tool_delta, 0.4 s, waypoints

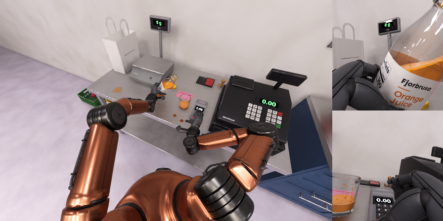R 163 601 443, -13 54 83, 70 -54 46, 81, tips 13 -10 103, 18 89 104, 3 90 105, -11 90 102. L -26 556 644, 62 50 60, 40 46 -79, 62, tips 12 2 105, 17 -73 106, 3 -73 105, -11 -74 102. Camera 678, 0 78 63, 100 0 0

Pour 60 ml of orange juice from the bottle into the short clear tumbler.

R500500500i500500500r500500500 L503500501480518486485t501467499i500512499m501512498r500505500
